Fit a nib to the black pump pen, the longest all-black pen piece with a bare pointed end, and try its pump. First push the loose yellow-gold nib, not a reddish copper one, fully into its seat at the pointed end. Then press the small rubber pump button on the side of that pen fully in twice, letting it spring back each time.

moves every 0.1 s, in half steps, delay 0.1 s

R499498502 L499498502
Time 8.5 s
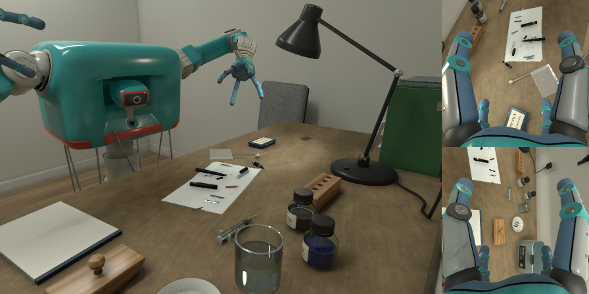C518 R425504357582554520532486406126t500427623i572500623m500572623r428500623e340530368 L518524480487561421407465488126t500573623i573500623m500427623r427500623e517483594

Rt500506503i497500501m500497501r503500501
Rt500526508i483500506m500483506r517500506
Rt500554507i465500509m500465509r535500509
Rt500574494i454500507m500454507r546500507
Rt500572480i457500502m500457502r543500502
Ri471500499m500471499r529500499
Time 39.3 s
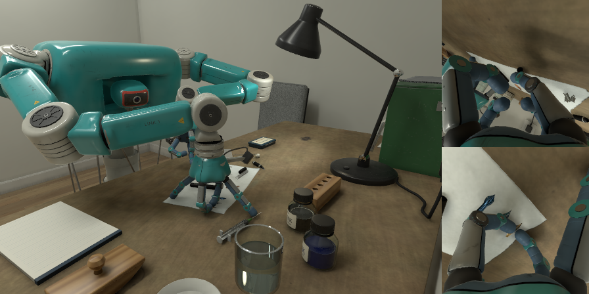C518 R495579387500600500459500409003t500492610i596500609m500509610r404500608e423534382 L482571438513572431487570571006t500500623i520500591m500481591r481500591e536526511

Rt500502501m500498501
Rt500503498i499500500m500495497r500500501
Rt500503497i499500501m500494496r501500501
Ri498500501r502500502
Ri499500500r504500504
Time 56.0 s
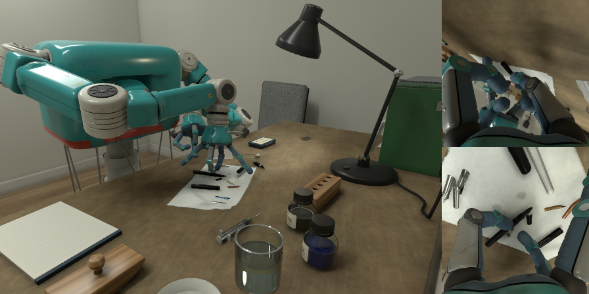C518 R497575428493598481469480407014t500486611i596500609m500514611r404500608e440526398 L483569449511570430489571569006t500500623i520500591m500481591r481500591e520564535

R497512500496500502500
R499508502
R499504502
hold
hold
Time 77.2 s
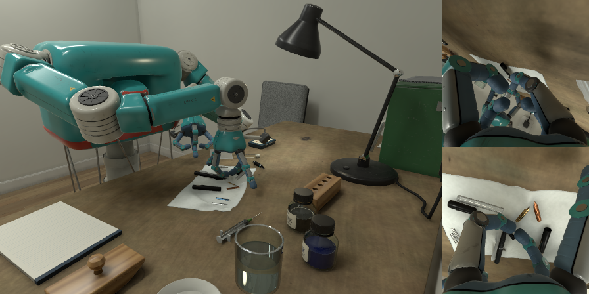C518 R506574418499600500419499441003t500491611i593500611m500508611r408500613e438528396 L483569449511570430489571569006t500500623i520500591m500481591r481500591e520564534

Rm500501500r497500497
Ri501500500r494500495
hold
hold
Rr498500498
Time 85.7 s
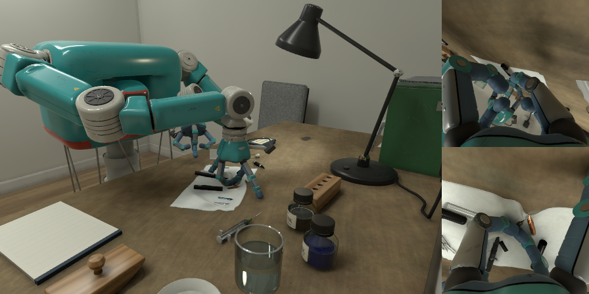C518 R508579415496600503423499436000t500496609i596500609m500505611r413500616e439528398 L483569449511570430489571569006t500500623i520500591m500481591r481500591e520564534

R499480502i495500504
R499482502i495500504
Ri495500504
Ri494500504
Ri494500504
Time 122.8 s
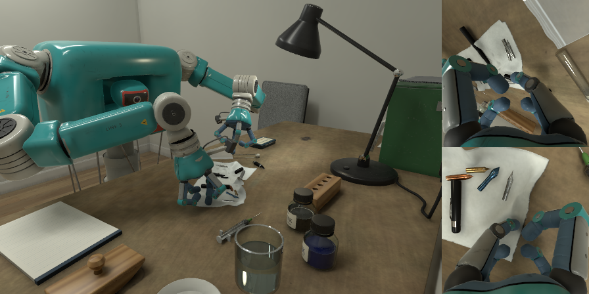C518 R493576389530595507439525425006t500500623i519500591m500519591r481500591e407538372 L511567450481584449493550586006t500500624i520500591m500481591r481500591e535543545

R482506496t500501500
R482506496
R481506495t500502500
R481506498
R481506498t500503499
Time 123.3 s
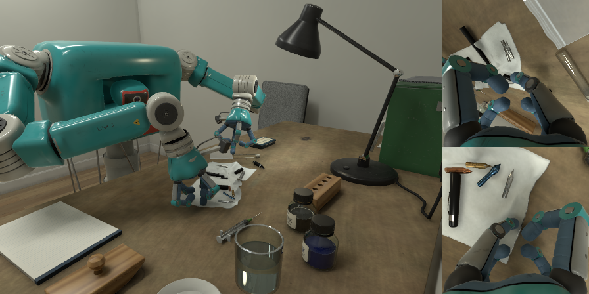C518 R490576388530595507439525425007t500498624i519500591m500519591r481500591e403538370 L511567450481584449493550586006t500500624i520500591m500481591r481500591e535543545

R484508498
hold
R493508499
Rt500503498
hold
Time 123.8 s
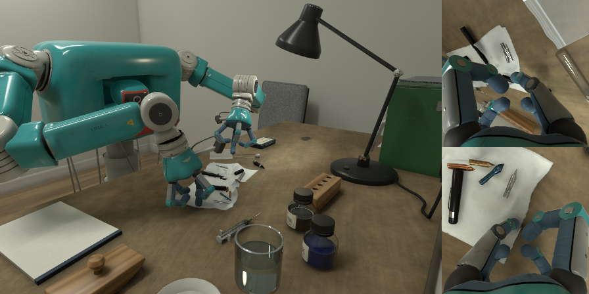C518 R487575388530595507439525425007t500499624i519500591m500519591r481500591e401538370 L511567450481584449493550586006t500500624i520500591m500481591r481500591e535543545

R496506499t500504498
R496502499t500504498
R500496500
R503488502
R507478508t500500499
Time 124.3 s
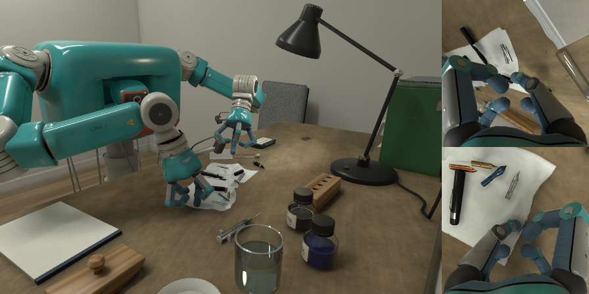C518 R487576388529595507439524425004t500501623i519500591m500519591r481500591e402538370 L511567450481584449493550586006t500500624i520500591m500481591r481500591e535543545

R510470513t500498501
R515470517499504502500
R524478524499512507500t500498501
R531488532500518510500
R535492536501522511500
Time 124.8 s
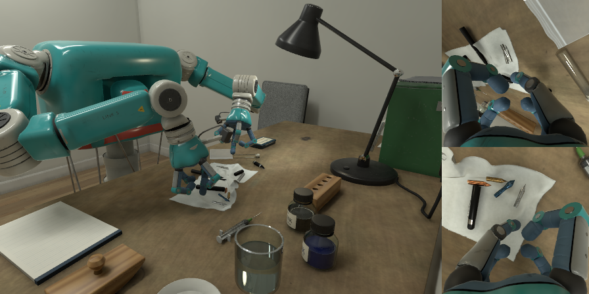C518 R491570391527596506435522427005t500501623i519500591m500519591r481500591e408535371 L511567450481584449493550586006t500500624i520500591m500481591r481500591e535543545

R537494537503526512500
R532494533501524511500
R527496527500518510500
R519496518501512506500
R512496514500510503500
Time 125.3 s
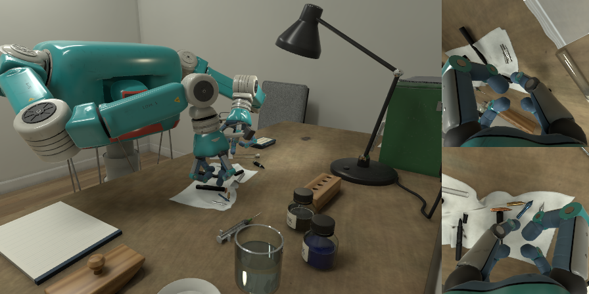C518 R500569400517599502420515443005t500500623i519500591m500519591r481500591e422532380 L511567450481584449493550586006t500500624i520500591m500481591r481500591e535543545

R507496508
hold
hold
hold
R499510489503500502500
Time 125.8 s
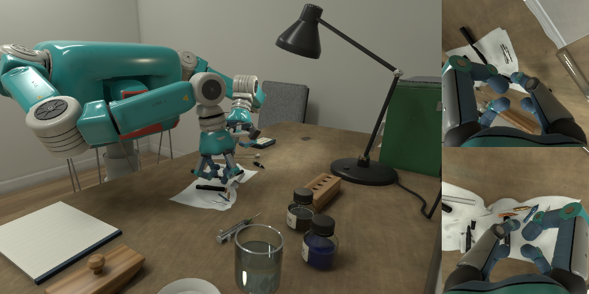C518 R502569402516599502417514446005t500500623i519500591m500519591r481500591e425531382 L511567450481584449493550586006t500500624i520500591m500481591r481500591e535543545

R501520480506500505500
R501522486
R500518497
R499512502
R499508502
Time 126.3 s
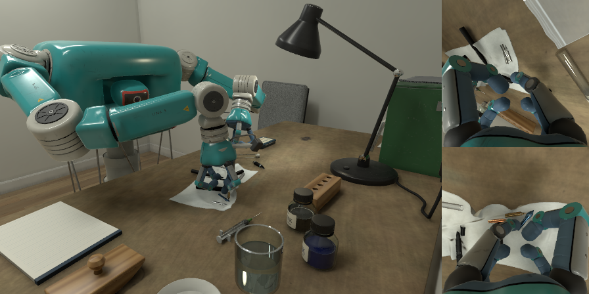C518 R502574399513599505417514447005t500500623i519500591m500519591r481500591e425533382 L511567450481584449493550586006t500500624i520500591m500481591r481500591e535543545

R501502506
R501498511
R502496514
R503496512
R503496510
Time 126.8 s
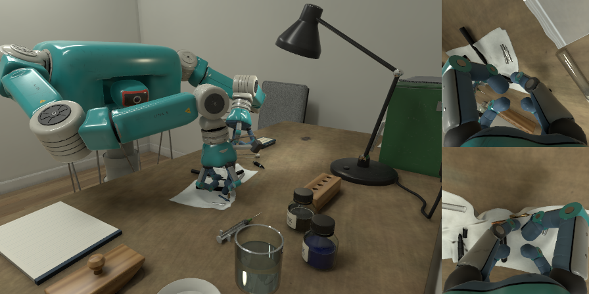C518 R503575401513599504417514446005t500500623i519500591m500519591r481500591e425534383 L511567450481584449493550586006t500500624i520500591m500481591r481500591e535543545

R501496508e504494501
R500492503e502490497
R500484497
R497478495
R495476493
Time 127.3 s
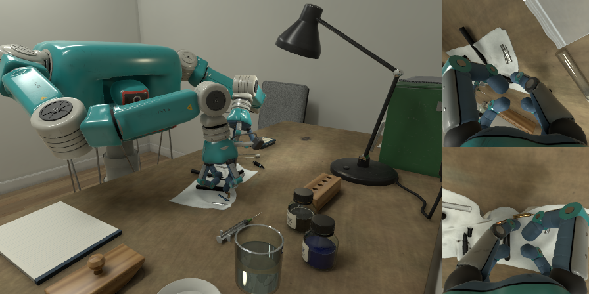C518 R503573401513599504417514447005t500500623i519500591m500519591r481500591e426532383 L511567450481584449493550586006t500500624i520500591m500481591r481500591e535543545

R497484495
hold
hold
hold
R502496520
R506498538
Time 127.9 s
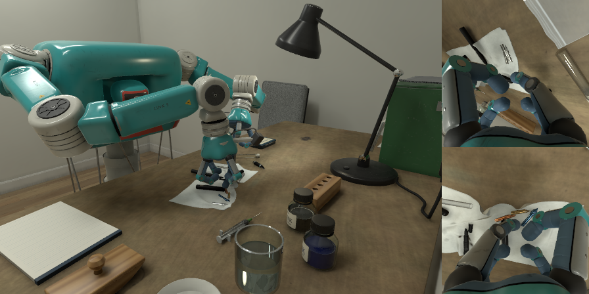C518 R503571401514599504417514447005t500500623i519500591m500519591r481500591e426531383 L511567450481584449493550586006t500500624i520500591m500481591r481500591e535543545

R503504538
R499510527
R497512513
R498510506
R499508502
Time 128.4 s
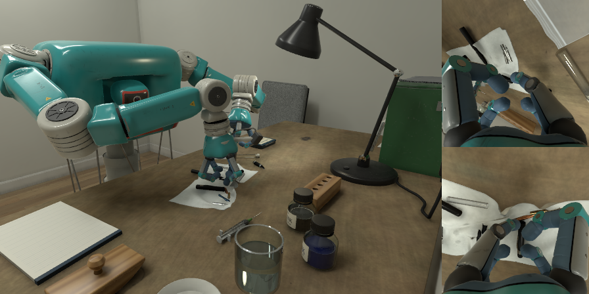C518 R504573408514599504417514447005t500500623i519500591m500519591r481500591e428533385 L511567450481584449493550586006t500500624i520500591m500481591r481500591e535543545

R499506502
R499502504
R498498506
R497496510
R496496512
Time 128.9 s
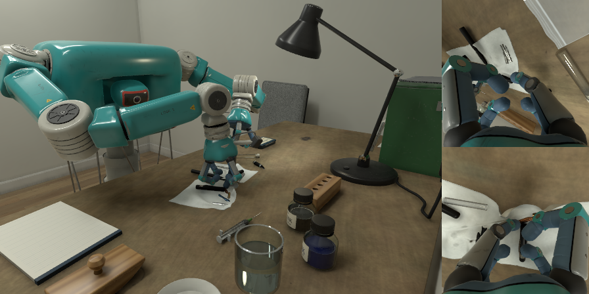C518 R503575409514599504417514447005t500500623i519500591m500519591r481500591e427534386 L511567450481584449493550586006t500500624i520500591m500481591r481500591e535543545

R497496513
R498498512
R497498510
R495496509
R498490506
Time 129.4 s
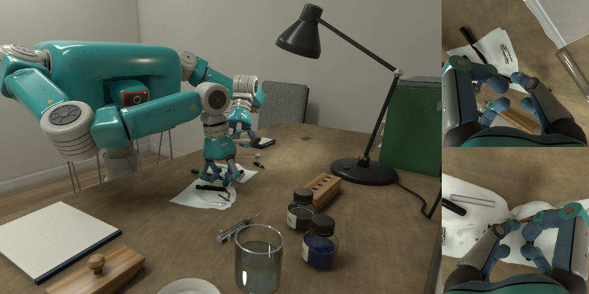C518 R503575411514599504417514447005t500500623i519500591m500519591r481500591e428535386 L511567450481584449493550586006t500500624i520500591m500481591r481500591e535543545

R499484502
R499478494
R500476484
R495482465
R489490453
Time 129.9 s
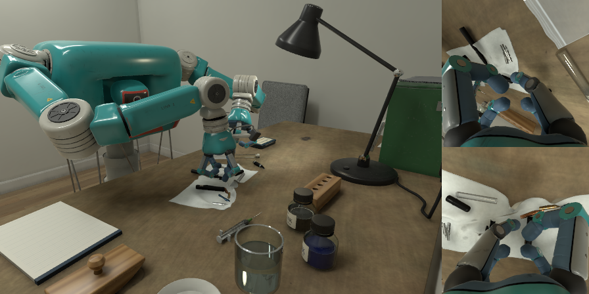C518 R503572411514599504417514447005t500500623i519500591m500519591r481500591e428533386 L511567450481584449493550586006t500500624i520500591m500481591r481500591e535543545

R490496467
R495496491
hold
hold
R510500487
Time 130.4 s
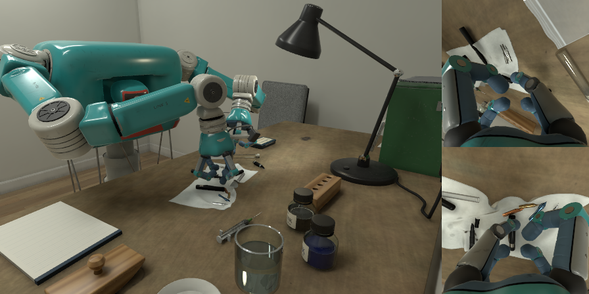C518 R501570404514599505417514447005t500500623i519500591m500519591r481500591e425532383 L511567450481584449493550586006t500500624i520500591m500481591r481500591e535543545

R519502479
R518504484
R510506490
R504508495
R500508500
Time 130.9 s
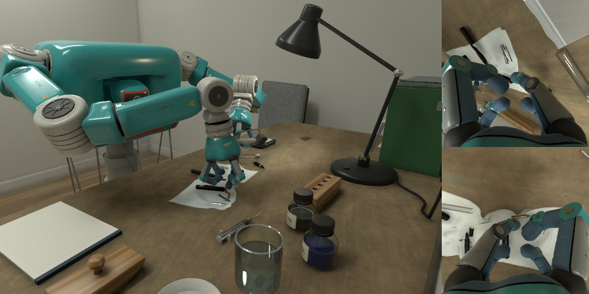C518 R505572400513599505417514447005t500500623i519500591m500519591r481500591e427531384 L511567450481584449493550586006t500500624i520500591m500481591r481500591e535543545

R499504502
hold
hold
R500502500
R500508500
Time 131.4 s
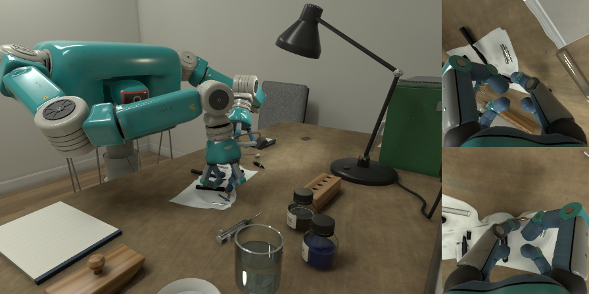C518 R505573400514599504417514447005t500500623i519500591m500519591r481500591e427532384 L511567450481584449493550586006t500500624i520500591m500481591r481500591e535543545

R499508502
R499506502
hold
R499500502
hold
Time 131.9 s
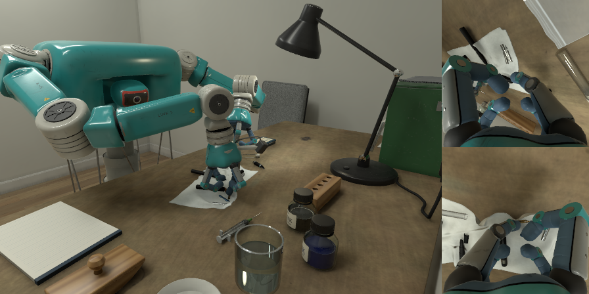C518 R505575400514599504417514447005t500501623i519500591m500519591r481500591e427533385 L511567450481584449493550586006t500500624i520500591m500481591r481500591e535543545

R497500500t500499501
hold
hold
Rt500498501
hold
hold
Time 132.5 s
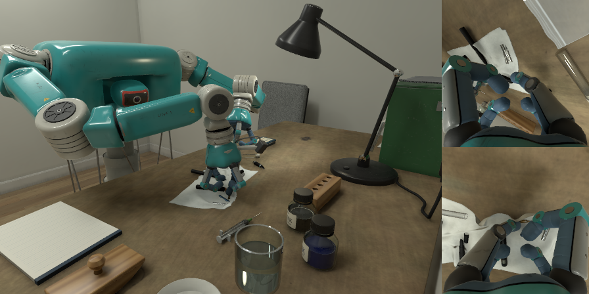C518 R505575400514599504417514446004t500501623i519500591m500519591r481500591e427533385 L511567450481584449493550586006t500500624i520500591m500481591r481500591e535543545

hold
Rt500498502
Rt500497502
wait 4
R499500502
R500500503t500496502
R501500506
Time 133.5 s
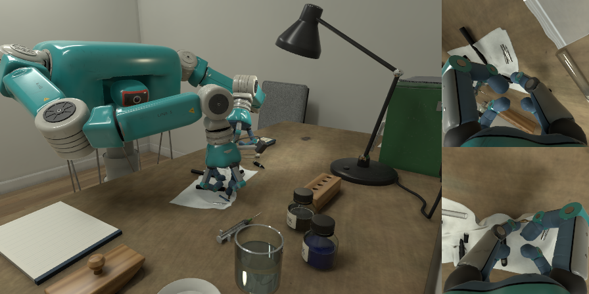C518 R505575400514599504417514447005t500501623i519500591m500519591r481500591e427533385 L511567450481584449493550586006t500500624i520500591m500481591r481500591e535543545

R500500510
R498498512
R498498512t500499500
R500498510e503496500
R499498507
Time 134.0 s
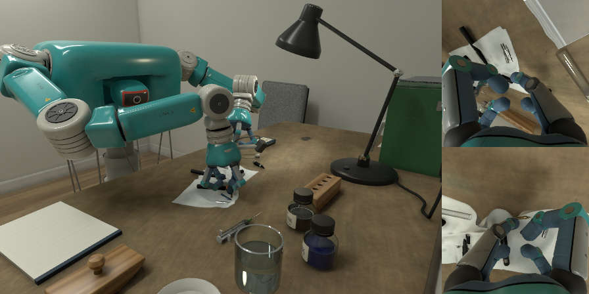C518 R505575402514599504417514447007t500499624i519500591m500519591r481500591e427533385 L511567450481584449493550586006t500500624i520500591m500481591r481500591e535543545

hold
hold
R499498502t500501500
hold
hold
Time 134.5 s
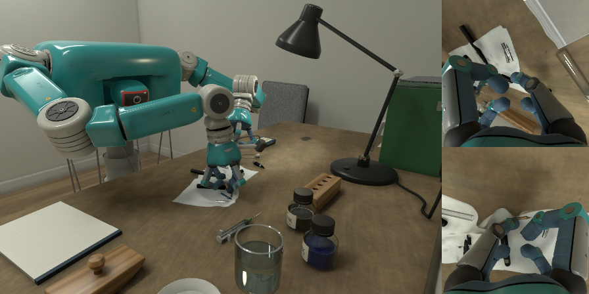C518 R505575403514599504417514447007t500499624i519500591m500519591r481500591e428533385 L511567450481584449493550586006t500500624i520500591m500481591r481500591e535543545

hold
hold
hold
hold
hold
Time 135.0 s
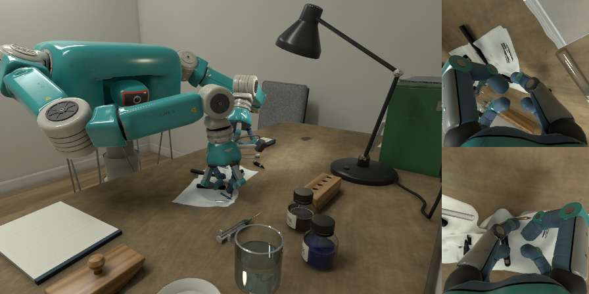C518 R505575403514599504417514447006t500500624i519500591m500519591r481500591e428533385 L511567450481584449493550586006t500500624i520500591m500481591r481500591e535543545

Rt500500499
hold
hold
hold
hold
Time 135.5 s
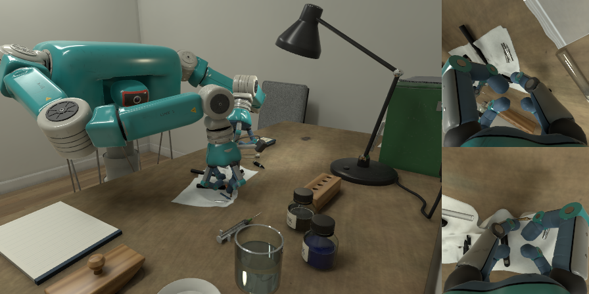C518 R505576403513599504417514447006t500500623i519500591m500519591r481500591e428533385 L511567450481584449493550586006t500500624i520500591m500481591r481500591e535543545

Rt500500501
hold
hold
hold
hold
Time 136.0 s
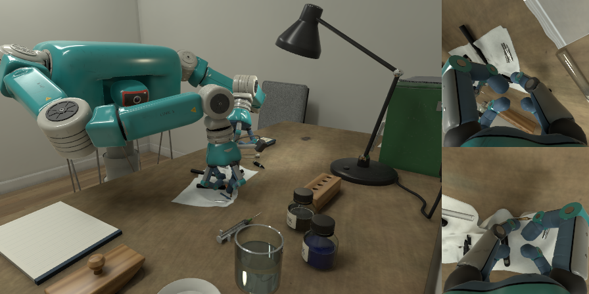C518 R505575403514599504417514447005t500500623i519500591m500519591r481500591e428533385 L511567450481584449493550586006t500500624i520500591m500481591r481500591e535543545

hold
hold
hold
hold
hold
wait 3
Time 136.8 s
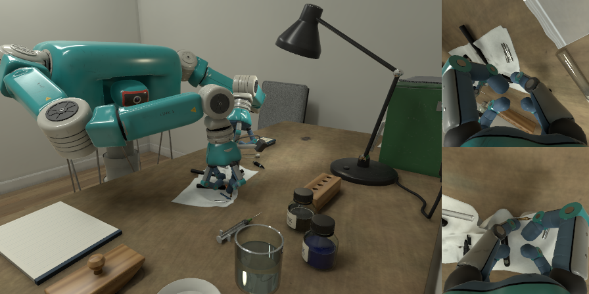C518 R505575403514599504417514447005t500500623i519500591m500519591r481500591e428533385 L511567450481584449493550586006t500500624i520500591m500481591r481500591e535543545

hold
R500498497
R498498493
R497498490
R496498489
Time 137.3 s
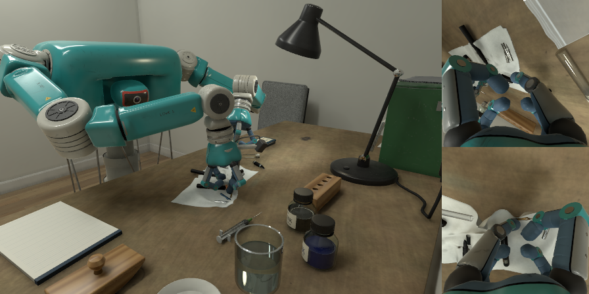C518 R505575402513599504417514446005t500500623i519500591m500519591r481500591e428533385 L511567450481584449493550586006t500500624i520500591m500481591r481500591e535543545

R496498489
R496498489
R493498489
R492498491t500500499
R489498491
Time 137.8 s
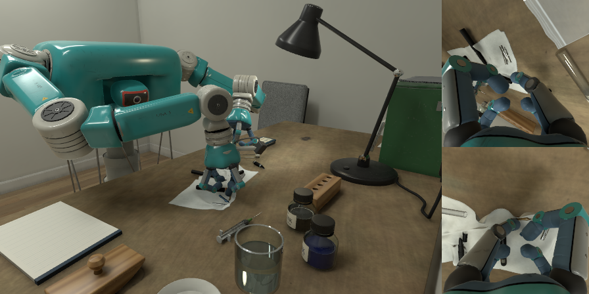C518 R505575399514599504417514447005t500500623i519500591m500519591r481500591e426533384 L511567450481584449493550586006t500500624i520500591m500481591r481500591e535543545

R488498493
hold
hold
Rt500500501
hold
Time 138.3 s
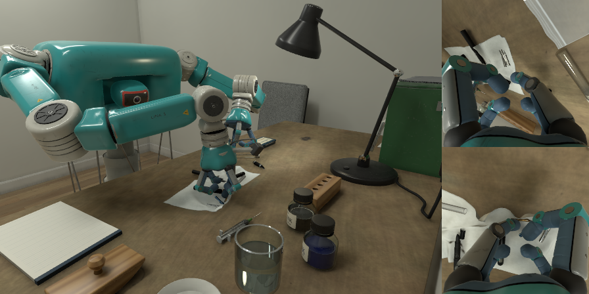C518 R502576397513599504417514447005t500500622i519500591m500519591r481500591e424533382 L511567450481584449493550586006t500500624i520500591m500481591r481500591e535543545

hold
R500492500
R499486502
R495478503
R491474508
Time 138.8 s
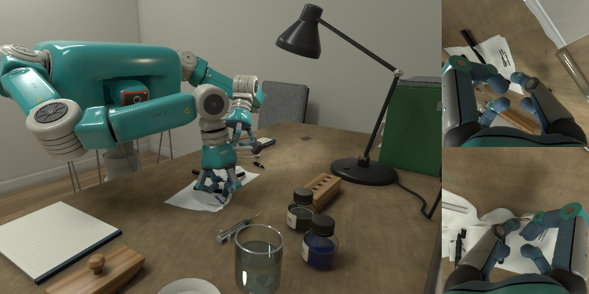C518 R502574397513599504417514447005t500500623i519500591m500519591r481500591e425533382 L511567450481584449493550586006t500500624i520500591m500481591r481500591e535543545

R485476516
R479480519
R484488513
R493494505
hold
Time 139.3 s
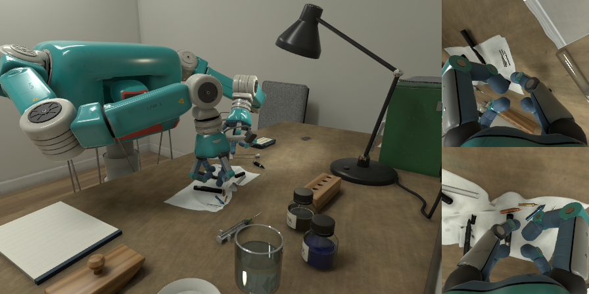C518 R499570401514599504417514447005t500500623i519500591m500519591r481500591e423532380 L511567450481584449493550586006t500500624i520500591m500481591r481500591e535543545

hold
hold
hold
hold
hold
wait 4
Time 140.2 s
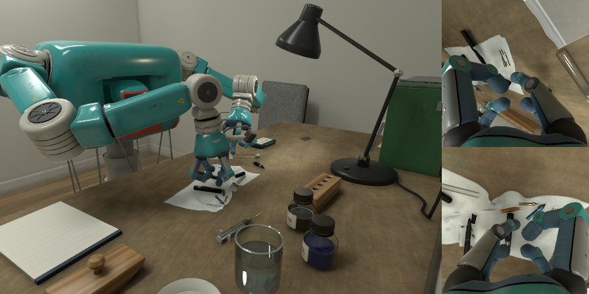C518 R499570401513599504417514447005t500500623i519500591m500519591r481500591e423532380 L511567450481584449493550586006t500500624i520500591m500481591r481500591e535543545

hold
hold
hold
hold
hold
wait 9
